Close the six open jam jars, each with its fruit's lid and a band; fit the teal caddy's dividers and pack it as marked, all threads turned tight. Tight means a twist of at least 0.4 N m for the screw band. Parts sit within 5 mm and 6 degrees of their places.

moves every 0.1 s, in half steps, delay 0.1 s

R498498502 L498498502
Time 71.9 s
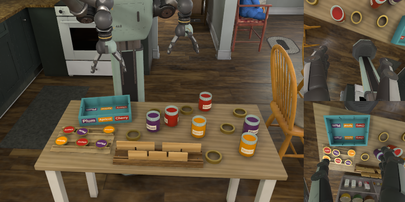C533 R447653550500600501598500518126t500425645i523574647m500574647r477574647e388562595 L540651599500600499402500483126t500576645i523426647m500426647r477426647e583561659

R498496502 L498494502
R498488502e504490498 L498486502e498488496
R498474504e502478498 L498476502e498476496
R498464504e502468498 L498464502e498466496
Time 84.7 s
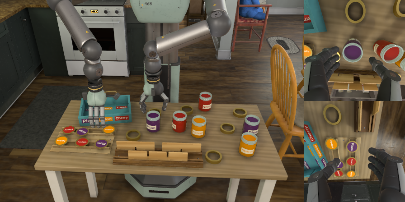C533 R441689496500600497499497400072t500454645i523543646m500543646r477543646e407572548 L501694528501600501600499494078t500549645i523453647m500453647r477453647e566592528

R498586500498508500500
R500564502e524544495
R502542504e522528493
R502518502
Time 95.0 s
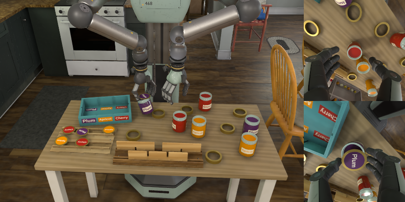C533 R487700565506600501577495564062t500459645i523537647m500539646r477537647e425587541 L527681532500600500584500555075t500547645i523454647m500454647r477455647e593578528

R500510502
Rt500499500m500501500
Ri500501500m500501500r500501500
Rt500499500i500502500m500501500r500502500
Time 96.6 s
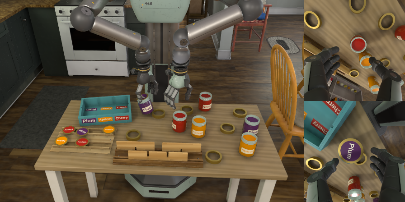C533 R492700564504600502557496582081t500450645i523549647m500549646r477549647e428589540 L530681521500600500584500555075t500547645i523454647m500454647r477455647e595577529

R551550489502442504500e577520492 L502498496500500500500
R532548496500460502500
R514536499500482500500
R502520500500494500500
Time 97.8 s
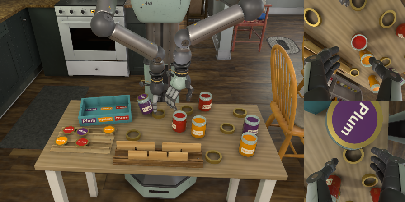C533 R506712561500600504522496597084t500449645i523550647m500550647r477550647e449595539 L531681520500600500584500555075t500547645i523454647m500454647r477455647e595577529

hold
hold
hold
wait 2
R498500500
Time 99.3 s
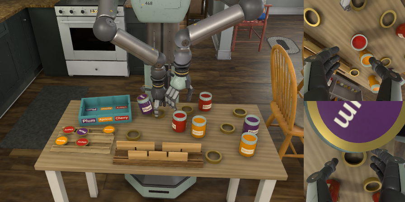C533 R507720560501600504522496597083t500449645i523550647m500550647r477550647e450601541 L531681520500600500584500555075t500547645i523454647m500454647r477455647e595577529

R500510502t500511500i500489500m500489500r500489500
Ri500488500m500488500r500488500
Rt500494500i500488500m500501500r500488500
Rt500503500i500496500m500495500r500496500
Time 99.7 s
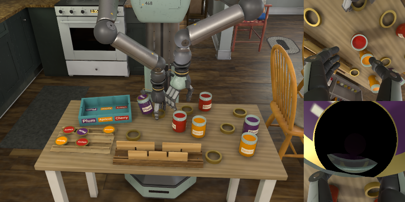C533 R507724560501600504522496597068t500456645i523539647m500542647r477539647e450603542 L531681520500600500584500555075t500547645i523454647m500454647r477455647e595577529

R498494500t500519497i500493499m500488499r500493499
R498484500t500535492i500488497m500481497r500488497e490500499
R500472502t500538489i500485496m500479496r500484496e486494497
R500466504t500538488i500481495m500474495r500481495
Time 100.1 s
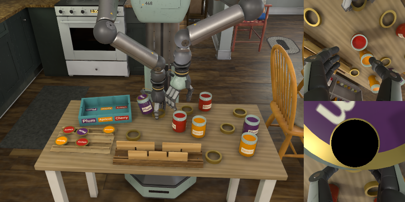C533 R507722560501600504522496597066t500458645i523534647m500541647r477534646e449603542 L531681520500600500584500555075t500547645i523454647m500454647r477455647e595577529

R500470502t500538489r500480496
R500480502t500537489i500481496
R500490502
hold
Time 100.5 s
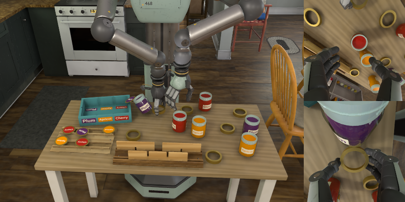C533 R507716560501600504522496597065t500459644i523533646m500541647r477534646e448601541 L531681520500600500584500555075t500547645i523454647m500454647r477455647e595577529

R498498502
hold
hold
hold
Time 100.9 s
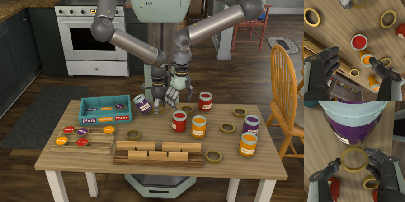C533 R507716560501600504522496597065t500459644i523533646m500541647r477534646e448600540 L531681520500600500584500555075t500547645i523454647m500454647r477455647e595577529

hold
hold
R500482502
R498462504
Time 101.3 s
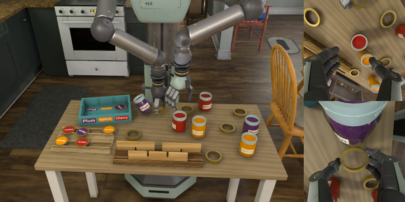C533 R507716560501600504522496597065t500459644i523533646m500541647r477534646e448600540 L531681520500600500584500555075t500547645i523454647m500454647r477455647e595577529

R498432504498498500500
R499410510500494500500
R499398516500486500500e499430484
R499402526500478502500
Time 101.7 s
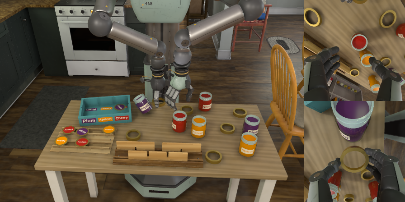C533 R507702561501600504520496598065t500459644i523533646m500541647r477534646e446592538 L531681520500600500584500555075t500547645i523454647m500454647r477455647e595577529

R500428542498462502500
R499460556498448500500
R495488556500440500500
R489506547500438502500
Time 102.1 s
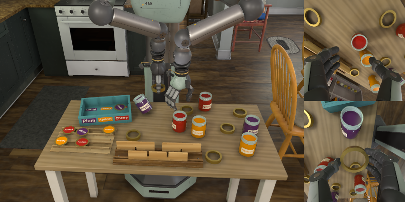C533 R507687569501600503493498600065t500459644i523533646m500541647r477534646e449581536 L531681520500600500584500555075t500547645i523454647m500454647r477455647e595577529

R484514535500438502500
R479516525500438500500
R473516513500438500500e496494500
R468514504500438500500
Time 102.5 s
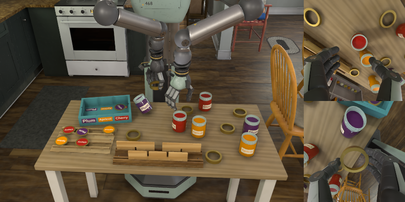C533 R504689576499600502448497585065t500459644i523533646m500541647r477534646e453582536 L531681520500600500584500555075t500547645i523454647m500454647r477455647e595577529

R464512496500438500500
R459514490500436502500
R457514482500436502500
R457512476502440502500
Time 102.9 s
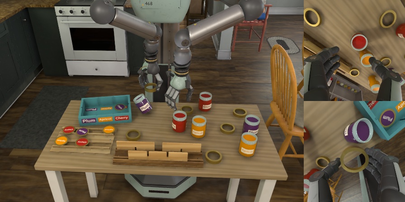C533 R496692575497600501415497552065t500459644i523533646m500541647r477534646e450580536 L531681520500600500584500555075t500547645i523454647m500454647r477455647e595577529

R461510476500448500500e454494505
R469508480500460500500e450508507
R482504491500478500500e468510506
hold
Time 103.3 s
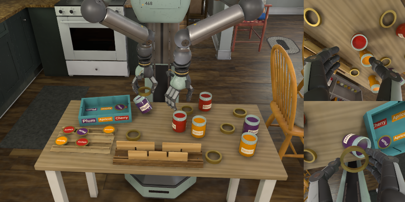C533 R488695570497600501401497516065t500459644i523533646m500541647r477534646e440579536 L531681520500600500584500555075t500547645i523454647m500454647r477455647e595577529

R500498502
hold
hold
hold
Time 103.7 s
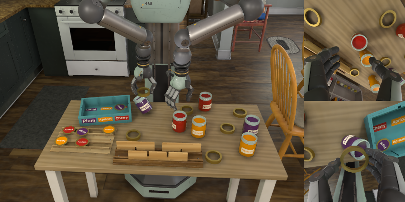C533 R487695570497600501401497513065t500459644i523533646m500541647r477534646e439579537 L531681520500600500584500555075t500547645i523454647m500454647r477455647e595577529

L511502513496490508500t500504500i500497500m500497500r500496500
L527508528491478520500t500507500i500493500m500493500r500493500e578508530
L542514544488466533500t500508500i500493500m500492500r500492500e623516559
L549516559487456545500i500495500e659532597
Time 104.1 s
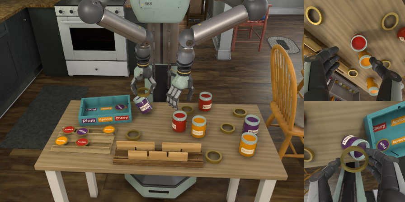C533 R487695569497600501401497513065t500459644i523533646m500541647r477534646e439579537 L533682522493600497579507561080t500549645i523452647m500452647r477452647e603578532

L542518568489452553500e663542629
L528518570493450558500m500499500
L510518567497452560500
L494518566501454562500
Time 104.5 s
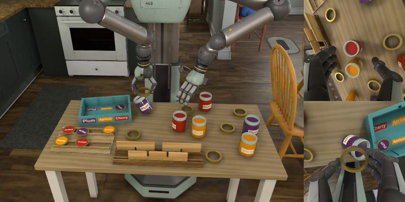C533 R487695570497600501401496513065t500459644i523533646m500541647r477534646e439579537 L542686535461590482545536582090t500555645i523447647m500447647r477447647e636586557

L480520567504456566500
L462522570508458571500
L444524571510462571500e481584525
L428522570512468569500e456606506
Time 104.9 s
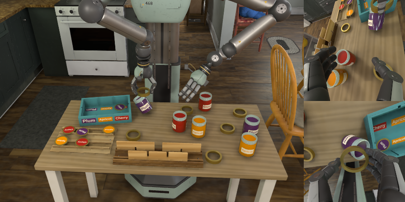C533 R487695570497600501401497513065t500459644i523533646m500541647r477534646e438579537 L538690549432566467496542591091t500555645i523447647m500446647r477447647e646596579

L416520567512476565500e440620507
L408518563513482559500e427620514
L405522557513486551500e419616524
L405532553514490545500e410610533
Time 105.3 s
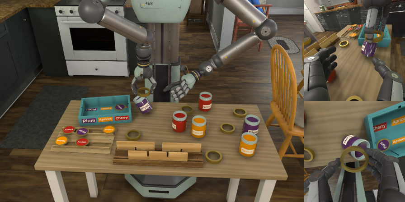C533 R487695570497600501401497513065t500459644i523533646m500541647r477534646e438579537 L521695563416533457463522590091t500555645i523447647m500446647r477447647e634620581

L417550543510494539500e408598541
L440572531508496529500e409582545
L463582520505498516500e421564544
L481566509502500506500e444540533
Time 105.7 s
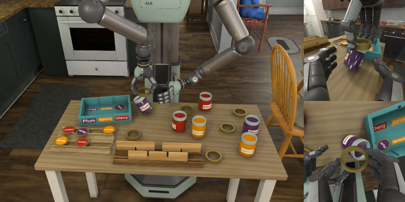C533 R487695570497600501401497513065t500459644i523533646m500541647r477534646e439579537 L503705572412511454454502589091t500555645i523447647m500446647r477447647e615642590

L496540504e469520518
L500518500
hold
L500500500500500500500
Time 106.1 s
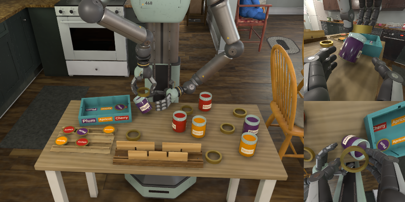C533 R487695570497600501401497513065t500459644i523533646m500541647r477534646e439579537 L501715573411508454454500589091t500555645i523447647m500446647r477447647e606648595

hold
hold
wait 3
L498500500
hold
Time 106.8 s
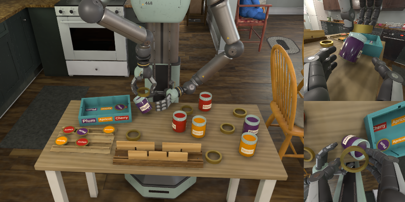C533 R487695570497600501401497513065t500459644i523533646m500541647r477534646e439579537 L501715573411508455454500589091t500555645i523447647m500446647r477447647e606648595

hold
hold
L510500497
L523500489
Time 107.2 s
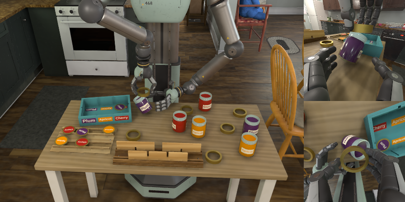C533 R487695570497600501401497513065t500459644i523533646m500541647r477534646e439579537 L501715573411508455454500589091t500555645i523447647m500446647r477447647e606648595

L531500480
L530502474
L502502472
L469502474
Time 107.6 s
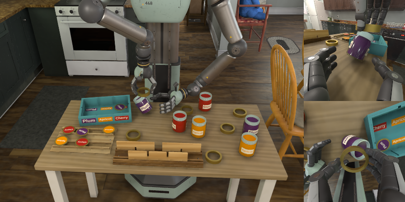C533 R487695570497600501401497513065t500459644i523533646m500541647r477534646e439579537 L507716568411509455454500589091t500555645i523447647m500446647r477447647e610646594

L459502480
L469502486t500497500i500501500m500501500r500502500
L478502493t500494500i500505500m500504500r500505500
L486500495t500491500i500508500m500508500r500508500
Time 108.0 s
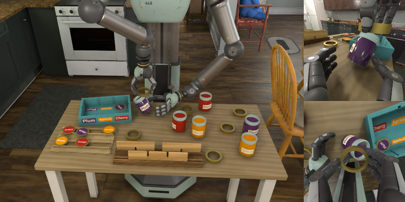C533 R487695570497600501401497513065t500459644i523533646m500541647r477534646e439579537 L500716563411508454454500589089t500554645i523447647m500447647r477447647e605647592

Lt500496501i500511500m500511500r500510500
Lt500503500i500511500m500511500r500511500
Lt500505500i500512500m500511500r500512500
Li500512500m500512500r500512500
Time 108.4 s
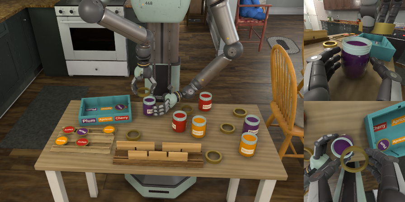C533 R487695570497600501401497513065t500459644i523533646m500541647r477534646e439579537 L499717563411508454454500589075t500551645i523459647m500458647r477458647e604648591

Lt500496500i500501500m500500499r500501500
Lt500482499i500503499m500503499r500503499
Lt500468496i500508498m500508498r500508498
Lt500461493i500516497m500515498r500516497
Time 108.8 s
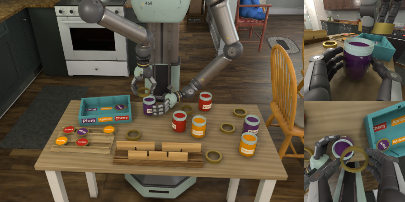C533 R487695570497600501401497513065t500459644i523533646m500541647r477534646e439579537 L499717563411508455454500589067t500548645i523463647m500463646r477463647e604648592

Lt500465493i500518496m500516497r500518496
Lt500462491i500524495m500522496r500523495
R500500498
R503500486
R506500470500504500500 Li500523495
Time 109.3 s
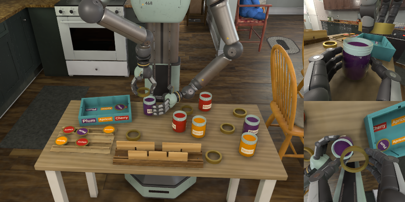C533 R487695569497600501401497513065t500459644i523533646m500541647r477534646e439579537 L499717563411508454454500589065t500546645i523463646m500463646r477463646e604648591

R509500442500508500500
R514504421500510500500
R517510409500510500500
R517516405500510500500
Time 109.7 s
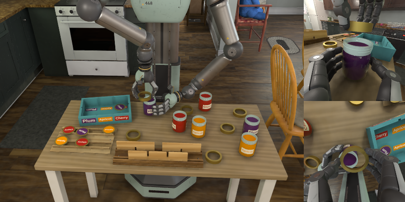C533 R489696557496600501402496518065t500459644i523533646m500541647r477534646e437577537 L499717563411508454454500589065t500546645i523463646m500463646r477463646e604648591

R515532411500510500500
R514552421498510500500e510552505
R511572441498508500500e514572509
R508584460e517578513
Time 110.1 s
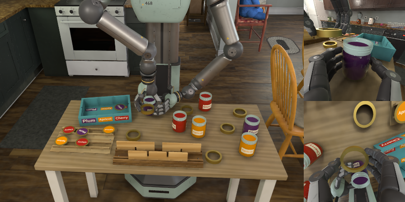C533 R493703537496600502403496525065t500459644i523533646m500541647r477534646e439583537 L499717563411508454454500589065t500546645i523464646m500463646r477463646e604648591

R503582478498502500500e513574517
R500566494e511558517
R500546502e511536511
R500526502t500529494i500486498m500480497r500485497
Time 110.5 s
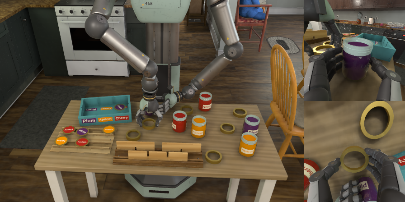C533 R494721531496600502404496527065t500459644i523533646m500541647r477534646e442598540 L499717563411509454454500589065t500546645i523464646m500463646r477463646e604648591

Rt500510499i500495499m500493499r500495499
R498498502t500499500i500501500m500501500r500501500
L498500502
Ri500501500r500501500
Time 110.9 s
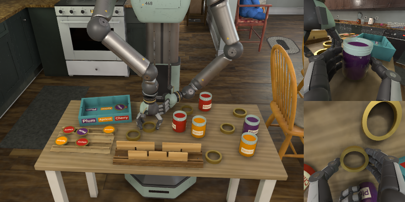C533 R494724531496600501404496527067t500457644i523534646m500542647r477535647e443600541 L499717563411508454454500589065t500546645i523464646m500463646r477463646e604648591

Rt500500499m500501500
Rt500498500i500503500m500503500r500503500
Rt500494500i500509500m500507500r500509500
Rt500491501i500516500m500508500r500514500
Rt500494501i500511500m500505500r500510500
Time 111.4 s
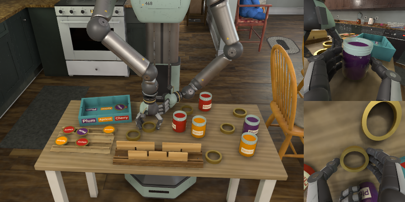C533 R494724531496600501404496527076t500453644i523540646m500547647r477541647e443600541 L499717563411508454454500589065t500546645i523464646m500463646r477463646e604648591

Rt500498500i500505500m500501500
R500496502t500501500m500499500r500501500
R500482502m500498500
R498464504
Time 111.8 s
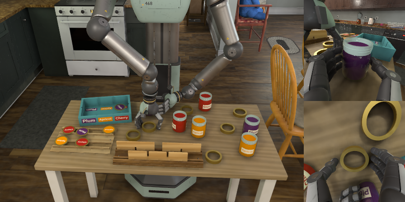C533 R494723532496600501404496527082t500450645i523548646m500550647r477548647e443600541 L499717563411508454454500589065t500546645i523464646m500463646r477463646e604648591

R487440511500498500500
R473422523500496498500
R450436541500490498500
R431462560500484498500
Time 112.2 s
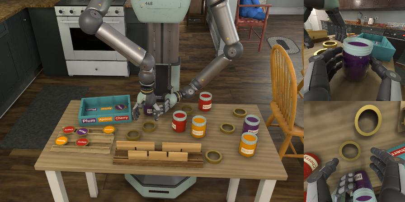C533 R490710535497600501403497525081t500450645i523548646m500549647r477548647e436592539 L499717563411508454454500589065t500546645i523464646m500464646r477463646e604648591

R420482570502482498500
R418494570502482498500e410504535
R418498570500482500500e403512545
R416498571500482500500e399518558
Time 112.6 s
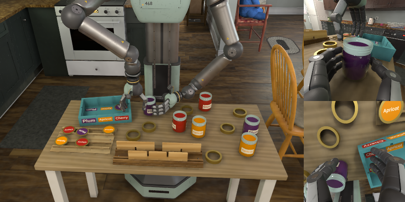C533 R473706549498600501401498512081t500450645i523548646m500549647r477548647e418588544 L499717563411508454454500589065t500546645i523464646m500464646r477463646e604648591

R418498570500482498500e394520574
R418498570500482498500e401516583
R422498568500482498500e405510591
R426498564500484498500e413502595
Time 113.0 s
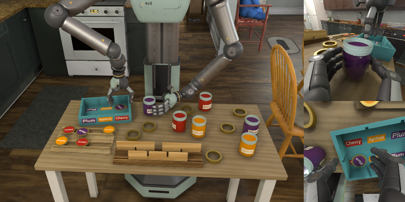C533 R455706565499600501400499498081t500450645i523548646m500549647r477548647e396591559 L499717563411508454454500589065t500546645i523464646m500463646r477463646e604648591

R443498549500488500500e438498577
R464498532500492500500e463500554
R485498515e484502527
hold
